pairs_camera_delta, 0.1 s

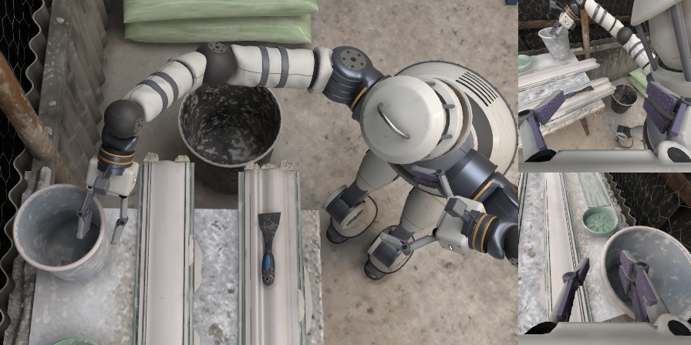R -300 110 1335, -26 89 37, -96 -28 -2, 50. L 247 57 1252, -77 -27 58, 49 -83 26, 120. Camera 2250, 4 -37 -93

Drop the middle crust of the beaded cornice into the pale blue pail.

R: position x=-5 y=+17 z=+13 rotation rx=-0.1 ry=+0.0 rz=+0.0 | L: position x=+0 y=+0 z=+0
